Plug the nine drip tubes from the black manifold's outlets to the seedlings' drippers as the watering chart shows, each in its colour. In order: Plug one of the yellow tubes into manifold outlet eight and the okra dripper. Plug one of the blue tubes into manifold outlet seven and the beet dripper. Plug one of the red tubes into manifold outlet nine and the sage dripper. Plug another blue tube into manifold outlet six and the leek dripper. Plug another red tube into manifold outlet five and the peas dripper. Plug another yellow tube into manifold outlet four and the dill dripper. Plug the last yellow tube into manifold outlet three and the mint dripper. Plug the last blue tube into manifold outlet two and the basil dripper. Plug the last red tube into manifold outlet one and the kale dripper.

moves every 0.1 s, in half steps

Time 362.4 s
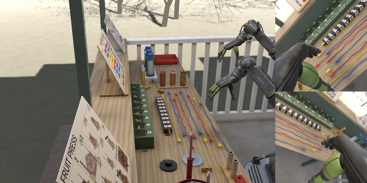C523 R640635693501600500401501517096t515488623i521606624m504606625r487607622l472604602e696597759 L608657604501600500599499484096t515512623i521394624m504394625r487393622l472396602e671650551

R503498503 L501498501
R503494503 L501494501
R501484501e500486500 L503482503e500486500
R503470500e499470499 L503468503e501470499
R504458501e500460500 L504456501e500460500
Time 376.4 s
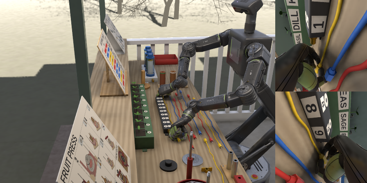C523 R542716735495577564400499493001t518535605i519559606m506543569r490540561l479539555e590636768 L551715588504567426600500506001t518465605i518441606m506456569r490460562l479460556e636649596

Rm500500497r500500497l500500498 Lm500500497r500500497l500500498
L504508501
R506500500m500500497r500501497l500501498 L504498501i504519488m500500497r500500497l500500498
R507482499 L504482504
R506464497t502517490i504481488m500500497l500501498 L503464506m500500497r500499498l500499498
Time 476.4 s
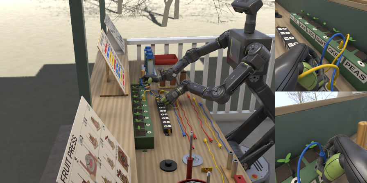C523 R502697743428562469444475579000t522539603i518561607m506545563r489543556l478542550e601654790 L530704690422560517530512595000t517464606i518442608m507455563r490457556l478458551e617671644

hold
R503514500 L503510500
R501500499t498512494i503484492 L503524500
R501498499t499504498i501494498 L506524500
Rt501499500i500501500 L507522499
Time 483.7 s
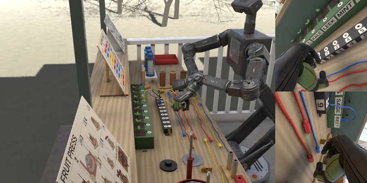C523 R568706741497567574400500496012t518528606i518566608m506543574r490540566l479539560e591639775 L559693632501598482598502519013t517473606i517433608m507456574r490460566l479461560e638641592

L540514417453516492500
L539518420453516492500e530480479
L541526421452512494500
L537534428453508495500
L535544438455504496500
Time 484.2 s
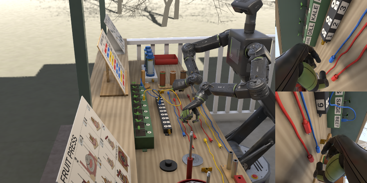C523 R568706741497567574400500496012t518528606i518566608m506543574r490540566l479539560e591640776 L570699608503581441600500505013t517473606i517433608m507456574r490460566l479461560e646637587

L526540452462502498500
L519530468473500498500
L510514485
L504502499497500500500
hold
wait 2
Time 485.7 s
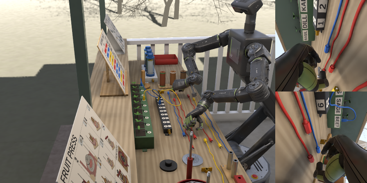C523 R568707741497567574400500496012t518528606i518566608m506543574r490540566l479539560e591640776 L574707599502567426600500503013t517473606i517433608m507456574r490460566l479461560e647641588

R503532514 L516538482
R503534511501498501500 L510522496
R501530510 L508514503
R501522504e503506494 L508508503
R500516503 L510508502
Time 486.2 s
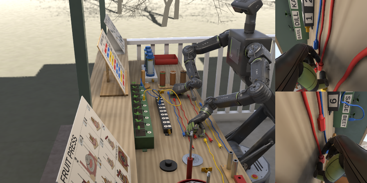C523 R568715744496566575400500495011t517528606i518566608m506543574r490540566l479539560e593644776 L577714597502566425600500502013t517473606i517433608m507456574r490460566l479461560e649643588

R501512501 L507512502
L504512501
R501512501t501504501i500496501 Lt501498500i501503499
Lt502491497i502510496m500500498r500499498l500499498
Lt502484494i503517492m500500497r500500497l501500497
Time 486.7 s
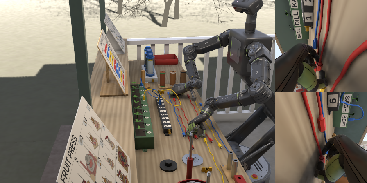C523 R567715744495567574400498495008t516530606i518564607m506543574r490540566l479539560e593644775 L577715596501566425600501502010t516470605i518434607m507456574r490460565l479461559e649643588

Rt502503501i501495501 Lt503481491i504520490m500500497
Lt503484493i503515493m500500497r500500497l501499497
Ri501495500 Lt503484493i503515493m500500497r500500497l501500498
Rt502497500i501495500 Li503516493m500500497l500500498
Lt503485492i503517492m500500497r500500497l500500498
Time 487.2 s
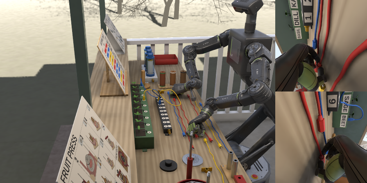C523 R567715744495567574400498495006t516532606i518563608m506543574r490540566l479539560e593644775 L577715596501566425600501502001t517463603i518439605m507456569r491460561l479461555e649643588

Ri501495500 Lt503485492m500500497l500500498
Rt501502499i500497498 L504508501m500500497r500499497l500499498
Rt502512496i502489495m500500497r500500498l500501498
Rt503519491i504482490r500500497l501500497 Lm500500497l500499498
Rt503519490i504481489m500500497l501501497 Lm500499498r499499499
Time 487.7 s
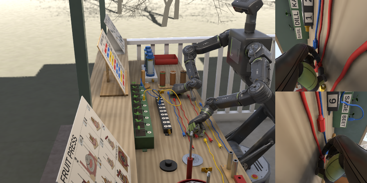C523 R567715744495567574400498495002t517535605i518561606m506543572r490540564l479539558e593644776 L577715596501566425600501502000t518463604i519440606m507456565r491459558l479460552e649643588

Rt503518490i504481489m500500497r500500497l501501497 L504510501500502497500
Rt503517491m500500497r500500497
R507510502m500500497l500500498 Lm500499499r500499499l500499499
R506506500m500500497r500500497l500500498 L504506504
R507492499 L504490504
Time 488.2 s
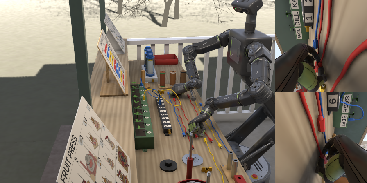C523 R567715744495567574400499495000t517537605i518561607m506543568r490540561l479540554e593644776 L577715596500567425600501501001t518463604i519439606m507455563r490458556l478458551e649643588

R507474499i504480488m500500497r500501497l500501498 L504472507i503518490r500499499
R503458497t502514491i504482489m500500497r500501497l500501498 L503456506t501487492i502516490
R504458499t500510494i503486492m500500497l500501498 L503456506t501491495i502512493m500500499
R503474500t499506496i502490495m500500497r500501497l500501498 L503472506t500495497i502508496r499499499l500499499
Rt499505497i502492496m500501498 Lt500496498i500507497l500499500
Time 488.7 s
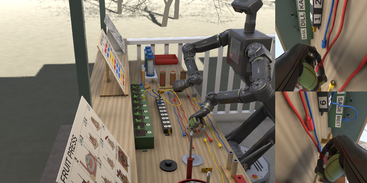C523 R568708743496567574400500494001t519535605i518559607m506543564r490541557l478541551e592640777 L578707598501567426600500501002t518464604i521441606m507455562r490457555l478458550e651639586

R500498500t499506497r499501499 L500496500
Rm500502500r499502500 Lt500492497i500509496m500500501l500501501
Rt500509496i501490495m500501500
R504496501497500500500 L501494501
R507484502489500500500 L504482501511498500500
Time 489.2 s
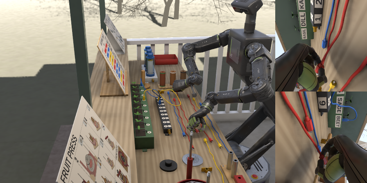C523 R568708742496567574400500495002t518535605i518559607m506545563r490543556l478542551e592640777 L577707597501567425600500501003t518465605i518441606m507455562r489457555l477458551e651639586

R508472503480500500500e497476534 L506464503525498500500
R513458504470500498500 L504448507538498502500t501489495i502510495r500500501
R515448504465502498500 L503438511547498502500
R511446509460502499500 L498432516549496502500l501500500
R507448510460502499500t500511495i502488494 L491430522549494502500t501488494i502512494
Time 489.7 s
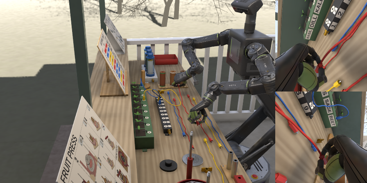C523 R570697742497585552400499495002t518535605i518559607m506545562r490543556l478542551e593633792 L578694600502589454600500504002t518465605i518441607m507455562r489457556l478458551e660626581

R503446514462502498500t500509496i502490495 L482428534548494504500
R495444518462504498500t500510496 L472426543548492504500t501490495i502510495
R488442525460506499500t501509496e538468580 L460428556547490505500t501488494i503512494
R480440531462506501500 L447432571544488505500t501491496i502509496r500500499
R470442538463506499500 L434444578538482505500e433520514
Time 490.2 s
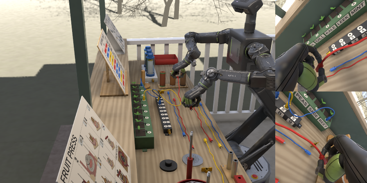C523 R568682746499598518400499500002t517535606i518558607m506545562r490543556l478542551e603626814 L568676615500600496599501513002t517465605i522442607m507455562r489457556l478458551e658623581

R460446542465510501500 L424458582530478505500t501491496e415528524
R450452546469512502500 L418472582523476506500i500509495e400532538
R444460549473514501500 L415482582518472505500e397536549
R440472550477516502500 L415486585517470506500e393530562
R434478550482518504500 L418486588514468509500t501489494i501510494
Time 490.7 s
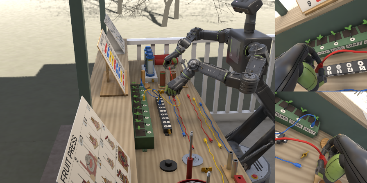C523 R555671756499600493401499511002t517535606i519558607m506545562r490543556l478542551e615621828 L547669636494598517594500535002t517465606i519441607m507455562r490457555l478458551e631631592

R433484548484522504500 L422488592514466509500t501487493i502512493
R434486547484524504500 L426488596514464509500t502485492i503514492
R440488541484526504500t500510495i502489494 L429490599513462510500t502483490i503515490
R449488536484530507500t500509496i502490495 L435494602511462511500t503481489i504517489e422508606
R464488523486534508500 L446498605511466511500t503480488i504519487e435504608
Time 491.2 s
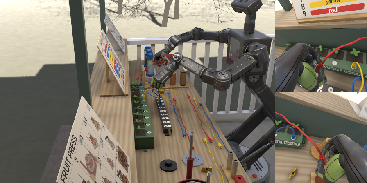C523 R535668769491597477407500535002t517535605i518558608m506545562r490543556l478542551e616622829 L523666666478594525575500566002t517464605i519441607m507455562r490457555l478458551e607636618

R477488514486536508500 L456502610511470511500e447510612
R490488504484534510500 L470510615511478511500e459510610
R499486499484534510500 L481518619510484513500e471512606
R509482494483532514500 L487520619508486514500e481514607
R517482489481528518500 L491524617510488513500t502482489i504517488e488512609
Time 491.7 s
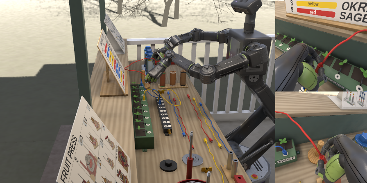C523 R532664770473591468423499564002t517535606i519558608m506545562r490543556l478542551e615624828 L513670698462588528560500580001t518464606i519441607m507455562r490457555l478458551e597639647

R526490483480524519500 L490528610512490519500t501484491i503516490e497512598
R529500475477518519500 L486530597517492526500t502482489i504517488e500504578
R520520475481510518500 L481534561522494531500t502480488i504519487e502504540
R509534478488504514500 L476536526525496537500e504510507
R502542482491500508500e503520497 L473546509525498537500e513528502
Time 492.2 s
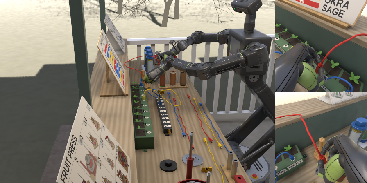C523 R536667765454579459433499574002t517535606i519558608m506545562r490543556l478542551e618629829 L507678720440570538554500584001t518464605i519441607m507455562r490457555l478458551e597641663

R502542487494500506500 L477552508524500533500e517540514
R501532496 L487546515515502521500
R504520499 L497534520507502510500
R504508499 L501518513503500506500
Lt502482490i504518488
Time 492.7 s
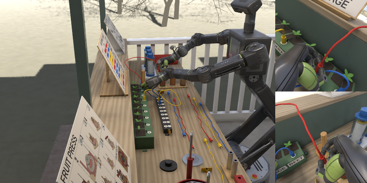C523 R536675764452576457433500574002t517535606i519558608m506545562r490543556l478542551e618633829 L503688725429554546554500584001t518464605i519441607m507455562r490457555l478458551e600648669

L503498494500500500500t501487493i503514491m500500499
R500498497 Lt501490495i502511495r500499499l500499499
R501498499 Lt501491496i502510496l500499500
hold
Lt501490495i502510495m500500501r500500501l501500501
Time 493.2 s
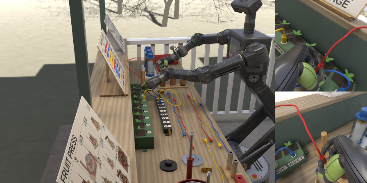C523 R536675764452576457433500574002t517535606i519558608m506545562r490543556l478542551e618633829 L503689725429554546554500584002t518465606i519441608m507455562r490456555l478457550e600648669

L501496496
R503496497
hold
L503498497
hold
hold
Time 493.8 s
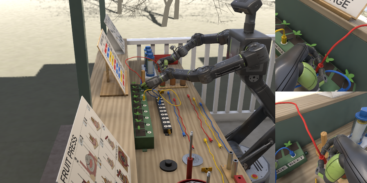C523 R536675764452576457433500574002t517535606i519558608m506545562r490543556l478542551e618633829 L503689725429554546554500584002t518465606i519441608m507455562r490456556l478458551e600648669

hold
L500502497
L499506496
L500508497
L501508499
Rt502509496 L503510500494500500500
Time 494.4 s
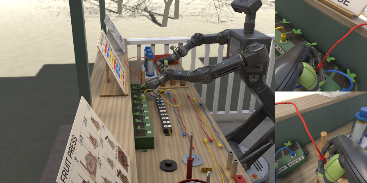C523 R536675764452576457433500574002t517535606i519558608m506545562r490543556l478542551e618633829 L502691724429554546554500584002t518465606i519441608m507455562r490456556l478458551e601649670

L504508501490500501500
L503506500493500501500t501489494i501511494
Lt501487493i501513493r500501500
Lt501484491i502515491
L504504499t501482490i503517490
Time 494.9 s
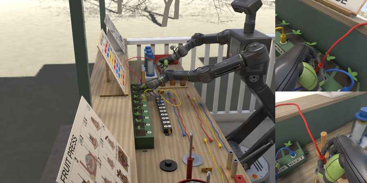C523 R536675764452576457433500574002t518534606i519558608m506545562r490543556l478542551e618633829 L502692725429555543554504584002t518464606i518441608m507455562r490457556l478458551e601649672

Lt502481488i504518488
Lt502479487i504520487
hold
hold
hold
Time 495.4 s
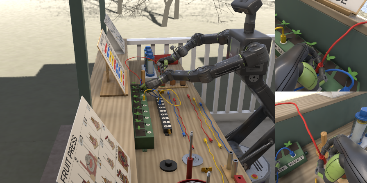C523 R536675764452576457433500574002t518534606i519558608m506545562r490543556l478542551e618633829 L502692725429555543554504584001t519464606i519441608m507455562r490457556l478458551e601649672

L506504497492500497500
L507506499486500494500
L507506499485498493500
L506506497487500493500
L506512497490500496500
